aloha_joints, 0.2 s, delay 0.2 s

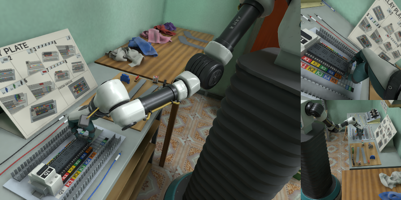R joints 30 3 53 -32 -64 68, 567 -341 833, 2 0 -100, 51 -86 1, 21, tips 14 19 124, 15 66 125, 6 45 63, -10 42 56, -22 42 51. Torso joints 441. Base. Camera 707 122 1322, -55 -61 -57, -78 61 11
[0.516, 0.049, 0.927, -0.556, -1.122, 1.194, 0.22, 0.014, 0.019, 0.124, 0.015, 0.066, 0.125, 0.006, 0.045, 0.063, -0.010, 0.042, 0.056, -0.022, 0.042, 0.051, 0.441, 0.000, 0.000, 0.000]

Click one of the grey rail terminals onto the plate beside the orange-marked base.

[0.505, 0.048, 0.954, -0.549, -1.144, 1.179, 0.28, 0.014, 0.014, 0.124, 0.016, 0.071, 0.125, 0.006, 0.045, 0.063, -0.010, 0.043, 0.056, -0.021, 0.041, 0.051, 0.441, 0.000, 0.000, 0.000]
